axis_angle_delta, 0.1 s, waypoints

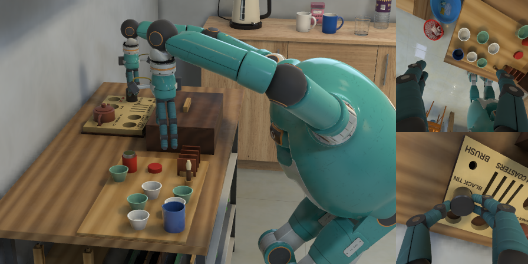R 531 -614 67, 2 -1 -100, -8 100 -1, 34, tips 0 -26 144, 12 25 146, -12 24 146. L 547 275 273, 0 0 -100, 0 -100 0, 126, tips 0 75 145, 12 -74 147, -12 -74 147. Base. Camera 763 1675 876, -19 -90 -39, -98 21 0

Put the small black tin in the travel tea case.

right position: 0.0 0.0 -0.1; rotation: -0.28 0.96 0.07 0.1; gripper: 1.8; thumb: 0.0 3.5 -1.6; index: 0.0 -3.0 -1.3; middle: 0.0 -2.9 -1.2
left position: 0.0 0.0 0.0
base: 0.0 0.0 0.0
